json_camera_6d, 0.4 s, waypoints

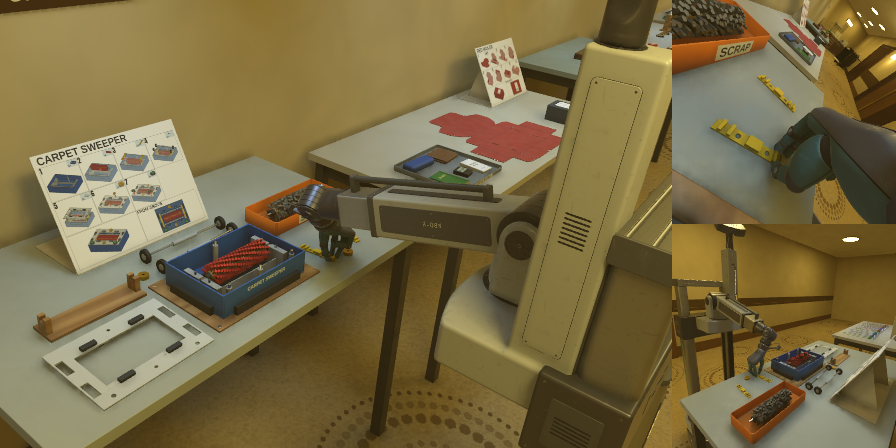R -12 82 1744, -8 88 48, 61 -33 72, 12, tips 15 34 122, 24 61 122, 6 62 122, -8 29 69, -16 30 59. Base. Camera 912, 8 -88 -48
{"arm": {"position": [-0.012, 0.082, 1.744], "rotation": [-0.786, -0.351, 0.509, 0.613, -0.332, 0.717], "gripper": 0.012, "thumb": [0.015, 0.034, 0.122], "index": [0.024, 0.061, 0.122], "middle": [0.006, 0.062, 0.122], "ring": [-0.008, 0.029, 0.069], "little": [-0.016, 0.030, 0.059]}, "base": [0.000, 0.000, 0.000]}

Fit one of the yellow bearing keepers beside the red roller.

{"arm": {"position": [-0.010, 0.066, 1.736], "rotation": [-0.786, -0.351, 0.509, 0.613, -0.332, 0.717], "gripper": 0.000, "thumb": [0.015, 0.042, 0.119], "index": [0.023, 0.056, 0.122], "middle": [0.006, 0.057, 0.120], "ring": [-0.008, 0.028, 0.063], "little": [-0.017, 0.031, 0.057]}, "base": [0.000, 0.000, 0.000]}
